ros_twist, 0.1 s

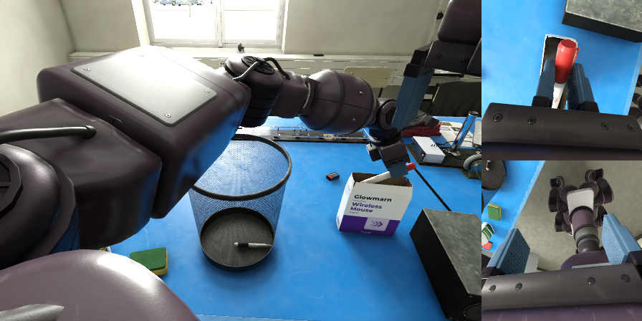R 451 84 528, 0 0 -100, 0 -100 0, 94. L 829 205 233, 33 -38 -86, -76 -65 -1, 19. Camera 161 65 638, 55 61 -57, 74 -67 0

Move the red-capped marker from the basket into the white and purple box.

right_twist: {linear: {x: 0.000, y: 0.000, z: 0.000}, angular: {x: 0.00, y: 0.00, z: 0.00}}
right_gripper: {position: 0.094}
left_twist: {linear: {x: -0.020, y: 0.031, z: -0.049}, angular: {x: -0.47, y: -0.30, z: -0.01}}
left_gripper: {position: 0.000}
